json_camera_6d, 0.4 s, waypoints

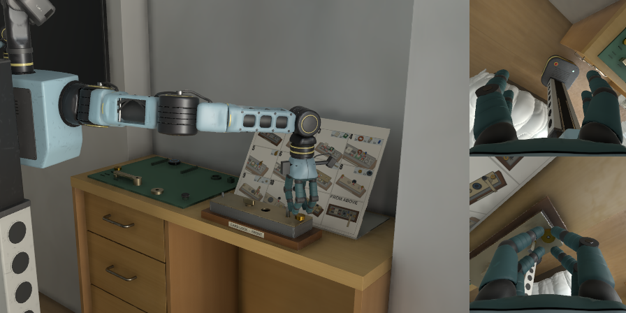R 164 127 1467, 0 96 27, 28 26 -92, 9, tips 19 -13 131, 19 12 131, -19 12 131, -19 -12 131. L -719 -182 1936, 0 96 28, 100 3 -8, 112, tips 19 66 131, 19 -66 131, -19 -66 131, -19 66 131. Base. Camera 613, 0 -96 -27
{"right": {"position": [0.164, 0.127, 1.467], "rotation": [0.959, -0.074, 0.272, 0.282, 0.259, -0.924], "gripper": 0.009, "thumb": [0.019, -0.013, 0.131], "index": [0.019, 0.012, 0.131], "middle": [-0.019, 0.012, 0.131], "ring": [-0.019, -0.012, 0.131]}, "left": {"position": [-0.719, -0.182, 1.936], "rotation": [0.080, -0.274, 0.958, 0.997, 0.026, -0.076], "gripper": 0.112, "thumb": [0.019, 0.066, 0.131], "index": [0.019, -0.066, 0.131], "middle": [-0.019, -0.066, 0.131], "ring": [-0.019, 0.066, 0.131]}, "base": [0.000, 0.000, 0.000]}

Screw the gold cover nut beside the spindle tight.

{"right": {"position": [0.164, 0.132, 1.468], "rotation": [0.148, -0.268, 0.952, 0.989, 0.041, -0.143], "gripper": 0.000, "thumb": [0.019, -0.008, 0.131], "index": [0.019, 0.007, 0.131], "middle": [-0.019, 0.007, 0.131], "ring": [-0.019, -0.007, 0.131]}, "left": {"position": [-0.720, -0.182, 1.936], "rotation": [0.080, -0.275, 0.958, 0.997, 0.024, -0.076], "gripper": 0.112, "thumb": [0.019, 0.066, 0.131], "index": [0.019, -0.066, 0.131], "middle": [-0.019, -0.066, 0.131], "ring": [-0.019, 0.066, 0.131]}, "base": [0.000, 0.000, 0.000]}
